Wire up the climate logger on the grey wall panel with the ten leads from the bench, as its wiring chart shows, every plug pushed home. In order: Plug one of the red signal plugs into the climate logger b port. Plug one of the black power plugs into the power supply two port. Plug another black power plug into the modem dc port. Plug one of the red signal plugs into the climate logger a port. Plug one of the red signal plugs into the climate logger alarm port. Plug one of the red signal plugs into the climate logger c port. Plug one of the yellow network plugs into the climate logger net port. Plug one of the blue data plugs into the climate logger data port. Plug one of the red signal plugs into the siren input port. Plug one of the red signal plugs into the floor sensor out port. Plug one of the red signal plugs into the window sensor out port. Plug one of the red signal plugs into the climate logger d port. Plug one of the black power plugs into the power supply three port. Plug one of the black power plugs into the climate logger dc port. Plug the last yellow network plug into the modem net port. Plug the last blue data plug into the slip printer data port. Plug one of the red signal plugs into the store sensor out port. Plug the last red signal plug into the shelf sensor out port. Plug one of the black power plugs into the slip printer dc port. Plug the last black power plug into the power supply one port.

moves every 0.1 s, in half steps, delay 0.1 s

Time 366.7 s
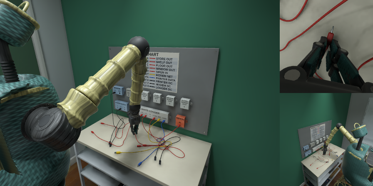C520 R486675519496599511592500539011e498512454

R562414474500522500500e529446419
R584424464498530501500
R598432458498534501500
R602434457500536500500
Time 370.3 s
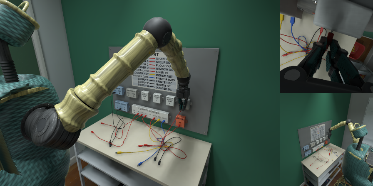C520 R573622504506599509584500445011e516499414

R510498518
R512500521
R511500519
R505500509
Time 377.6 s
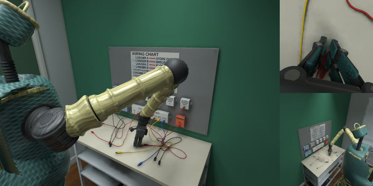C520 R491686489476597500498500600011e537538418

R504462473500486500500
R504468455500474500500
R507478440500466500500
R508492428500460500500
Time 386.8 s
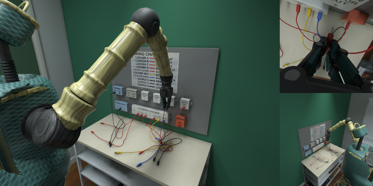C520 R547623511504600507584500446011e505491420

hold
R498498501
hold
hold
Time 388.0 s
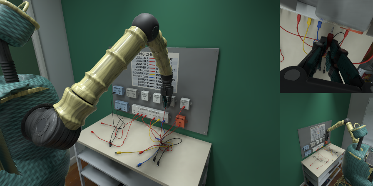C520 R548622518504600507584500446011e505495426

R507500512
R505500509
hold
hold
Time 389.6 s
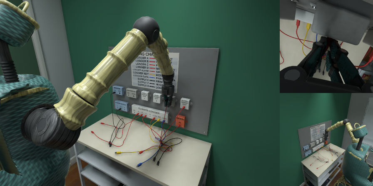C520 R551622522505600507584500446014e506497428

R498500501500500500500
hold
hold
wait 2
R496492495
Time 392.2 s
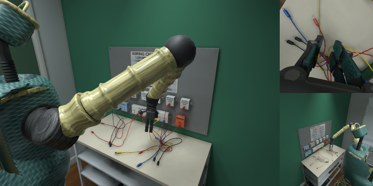C520 R510655483489599500497500600027e535518394

R461554472501418502500
R465558474500426500500e515540524
R471562480500436500500
R477568491498458501500
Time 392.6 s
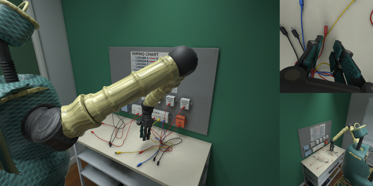C520 R503668477490599494444500583027e538527400

R485572497500478500500
R493560501500490500500e507536530
R496538501e505528519
R498518501e502510509
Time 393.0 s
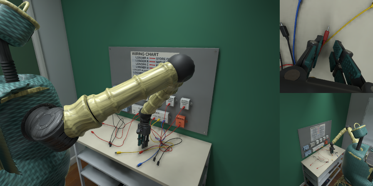C520 R501680477491599492436500576027e539534408

Re500502503
hold
hold
R488500489
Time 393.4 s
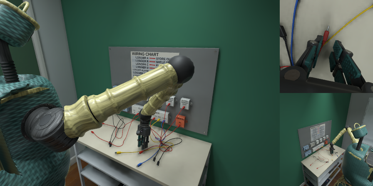C520 R501681477491599492436500577027e539535408

R478502477500502500496
R466502466
R457502458500502500496
R457506458e497492500
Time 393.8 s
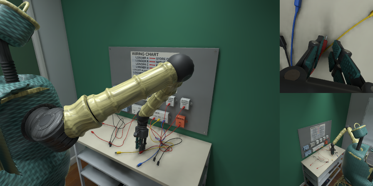C520 R494682470491599492437500578021e538532408

R463512465e501500502
R478524480
R494530492
R507524505
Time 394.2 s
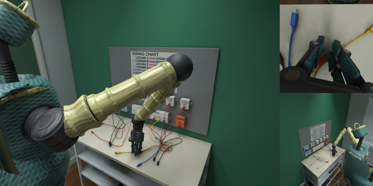C520 R489686465491599492437500578021e538534411

R517514514
R522506520
R525502521
R528500524
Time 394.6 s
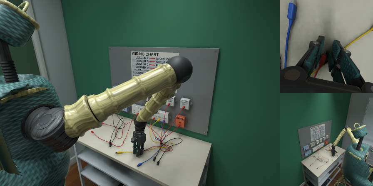C520 R494688469491599492437500578021e538536411

R528500524e506512495
R529502523
R528500521
R528500524
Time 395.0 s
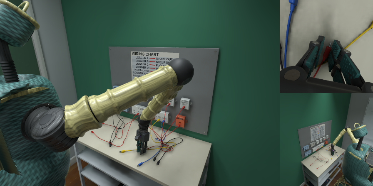C520 R500688474490599492437500578021e540538410

R524502522
R515504511
hold
R497506497
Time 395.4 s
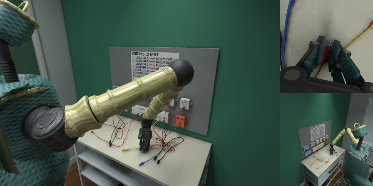C520 R503688477490599493437500577021e540539411

R493508495
hold
hold
hold
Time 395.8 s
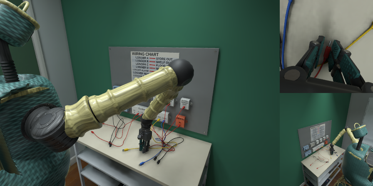C520 R503689477491599493437500578021e540538411

hold
R497504497498500501479
R497502497
hold
hold
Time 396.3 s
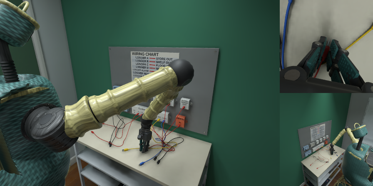C520 R503689476490599493437499578012e540539411

hold
hold
R495492497
R491484492
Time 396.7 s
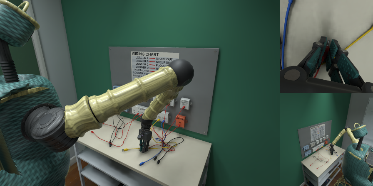C520 R502688476490599492437500578011e540538411

R482478479e500484482
R473482468e499484483
R472498466e498492494
R475514474e500502503
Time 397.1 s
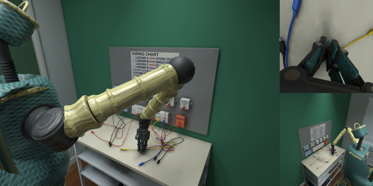C520 R498686470491599493437500578011e539535408

R484520484
R493516495
R496508498
hold
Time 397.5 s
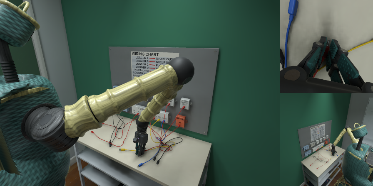C520 R496689468490599492437500578011e539536410

hold
R500500500
R500500500500500500517
hold
hold
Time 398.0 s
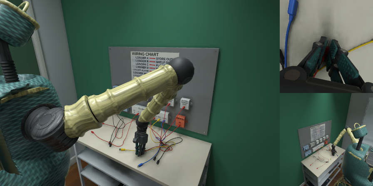C520 R496689468490599493437500578017e539536409

hold
hold
hold
R504500505500500500495
R511498509500502500493
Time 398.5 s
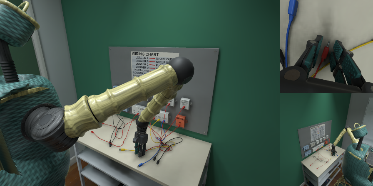C520 R496689468491599493437500578028e539536410

R518498516
R523498518500502500500
R523500518500502500500
R521500516500504500500
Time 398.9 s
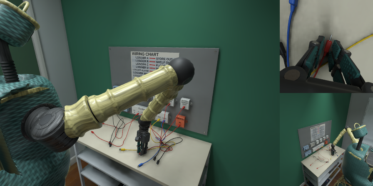C520 R500688472490599493438500579021e540537409

R513504513
R505506506e503510500
hold
hold
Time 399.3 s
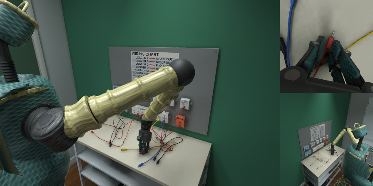C520 R502689473490599493439499580021e540538408

hold
R504502507499502498500
R506500510499506498500
R506502510
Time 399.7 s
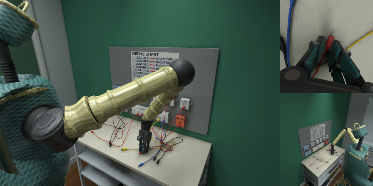C520 R503689474490599493441500581021e540538409

R506504508
R504506505500500500500
hold
hold
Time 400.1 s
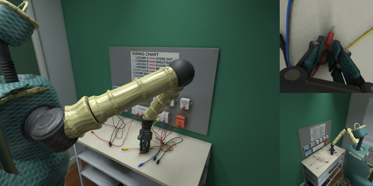C520 R504689475490599493441500581021e540539409

R501504502500500500479
R501502502
hold
hold
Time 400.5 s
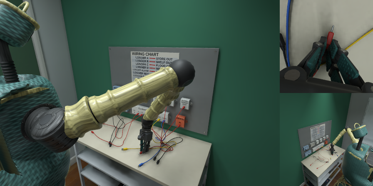C520 R504689475490599493441499581011e540539409

hold
hold
R500490500
R500476500
R498448501e498472473
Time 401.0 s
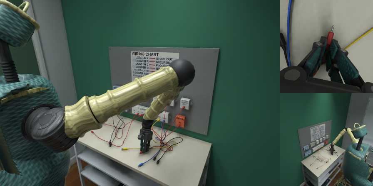C520 R504687475490599494441499581011e540537408

R496426501499504498500e496462461
R495420507499518498500e494456461
R495430512498534501500e488458473
R492452522498554501500e485464497
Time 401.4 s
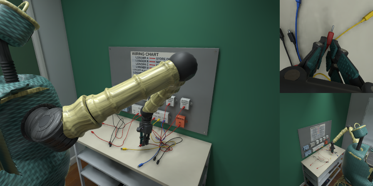C520 R503671477490599495453499588011e539528400

R487476529498572501500e481470518
R486488533500580500500e479470528
R487488534500580500500
R487488532500582500500
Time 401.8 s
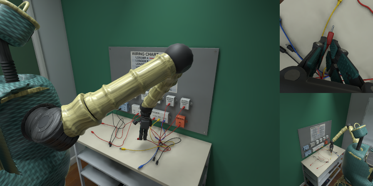C520 R501667484488599501508500600011e534521406

R487490532500582500500
R486490533500582500500
R487488532500582500500e442448559
R487490532500582500500e433450566
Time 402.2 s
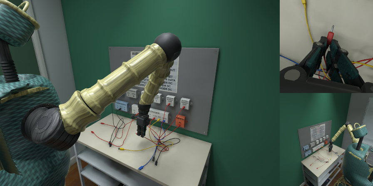C520 R498665490491599508565500576011e523510418

R487488532500582500500e420446572
R487490532500582500500e409446578
R487490532500582500500e402452579
R487490532499584498500e399460579
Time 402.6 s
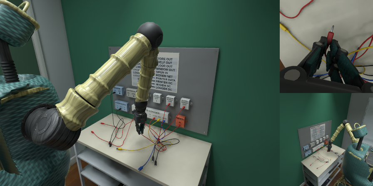C520 R496663497497599512597500524011e504499434

R489488530499582498500e401466572
R491488533500580500500e406474565
R495490538500576500500e418486558
R509492555500560500500e449504545
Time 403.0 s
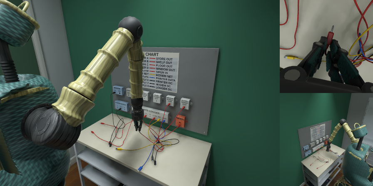C520 R494660505504599511593500464011e484494448

R527494573499540498500e484520534
R545500588500522500500
R553504594
R551510585
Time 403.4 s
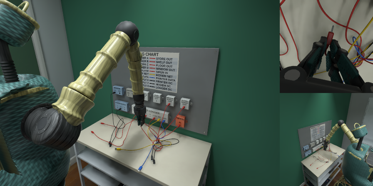C520 R502660523506599509584500446011e486501454

R542514569
R530512548
R519508529
R507504512
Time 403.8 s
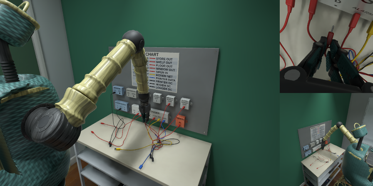C520 R509663534506599510584500446011e491509458

hold
R500498500
hold
hold
hold
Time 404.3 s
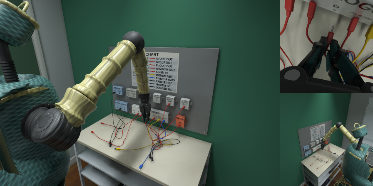C520 R510663535506599510585500447011e491509458

R499498511
R500496521500502500500
R502496527
R505498525
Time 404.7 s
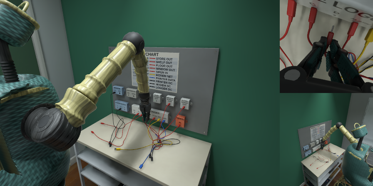C520 R510662539506599510584500446011e490511459

R508498522
R510498518
R510498515
R507500512
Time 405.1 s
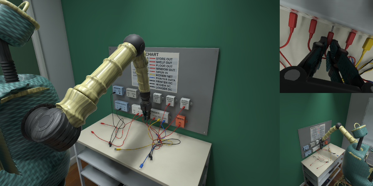C520 R512662542506599510584500446011e491513460

R505498509
hold
hold
hold
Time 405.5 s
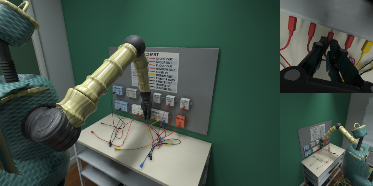C520 R513662543506599510584500446011e492514461

R506498510e506506501
R510498518e508510501
R512500521e505510503
R511500519e503506503
R504498507e497498500
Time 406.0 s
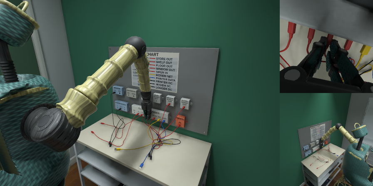C520 R513662545506599509584500446011e493516461

R501498502e495492497
R500498500e496492498
Re497496500
hold
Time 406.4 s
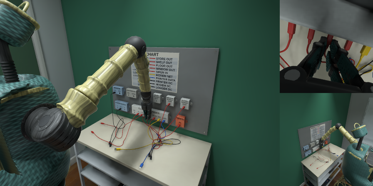C520 R513662545506599509584500446011e493515461

hold
R500498500502500499510
hold
hold
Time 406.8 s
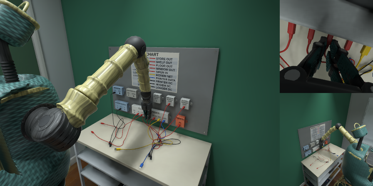C520 R513662545506599510584500446017e492515461

hold
hold
hold
R496494495
R490486488
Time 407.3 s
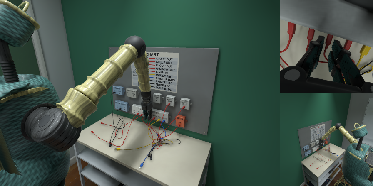C520 R513662545507599510584500446021e492514460

R477476467
R465468446500498500500
R449468420500494500500
R436476402500486500505e478432455
